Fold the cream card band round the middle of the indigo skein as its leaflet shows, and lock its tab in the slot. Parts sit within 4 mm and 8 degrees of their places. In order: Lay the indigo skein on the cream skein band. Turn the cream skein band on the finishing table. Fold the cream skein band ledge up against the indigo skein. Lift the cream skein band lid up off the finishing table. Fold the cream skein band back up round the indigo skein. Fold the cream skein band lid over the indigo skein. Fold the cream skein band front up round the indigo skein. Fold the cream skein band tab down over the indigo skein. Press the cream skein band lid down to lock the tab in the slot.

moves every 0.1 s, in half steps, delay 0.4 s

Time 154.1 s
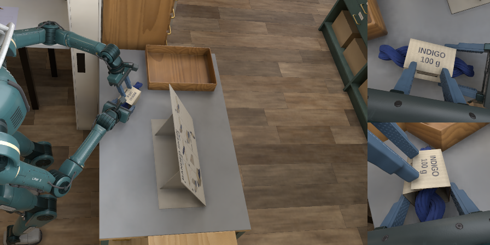C556 R501857501531550581593500464070e448839392 L502847510538591485459502409044e414812548

hold
hold
hold
hold
L500502500
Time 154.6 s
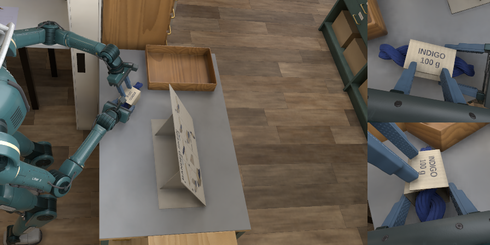C556 R501857501531550581593500464067e448839392 L502847510538591485459502409044e414812548

L501506502499500498500
L501508502
L500508500499498498500
L500508500499498498500
L500510500499500498500
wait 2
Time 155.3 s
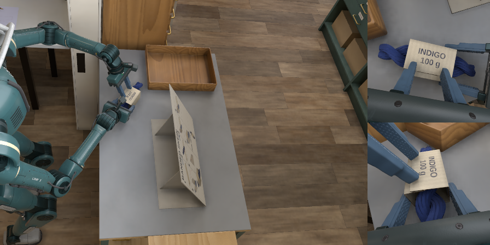C556 R501857501531550581593500464067e448839392 L502848510538591485459502409044e413812548

R500500500500500500533 L498480501
R498498496 L493454505500500500540
R492492480498502501500 L485424517500500500540
R486482460494506502500 L475416528500500500540
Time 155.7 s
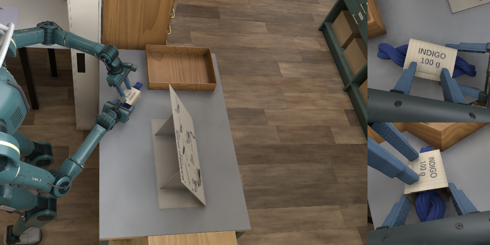C556 R501857501531550581593500464067e448839392 L502849510539590484459502409044e412812548

R488464444487506505500 L472424531500500500540
R493450436480504510500 L475444528500500500535
R502438436473502513500e536478488 L485470517
R507438443470502512500 L496490506
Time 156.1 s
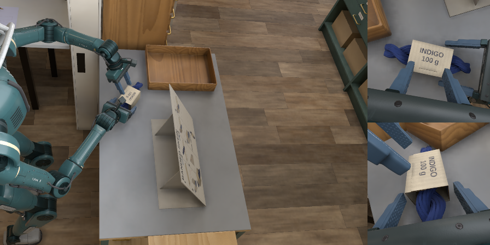C556 R500856499531551580593500464091e447840391 L500840511539591484459501409056e412809550

R510446455474502511500
R508460467480500508500
R503478481488500507500 L500500500
R501492493
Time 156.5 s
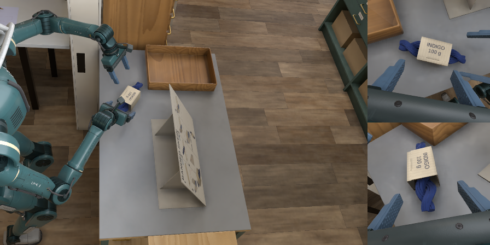C556 R498847487530562572592500461100e450839385 L495828517540590484460502409084e409804555

hold
hold
hold
hold
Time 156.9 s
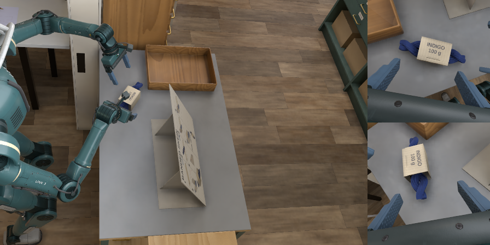C556 R500838480527574562592500461100e457833386 L495828517540590484459502409100e409804555

hold
hold
hold
hold
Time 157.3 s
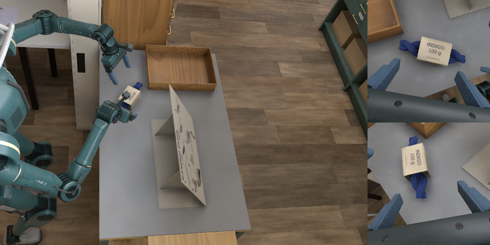C556 R500838480526574562592500460100e457833386 L495828517540590484459502409100e409804555

hold
hold
hold
hold
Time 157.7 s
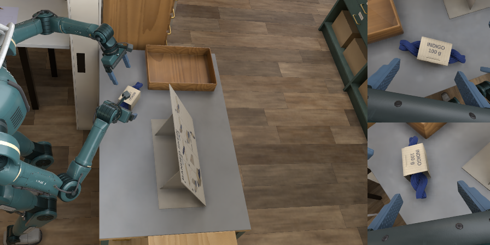C556 R500838480526574562592500460100e457833386 L495828517540590484459502409100e409804555

done
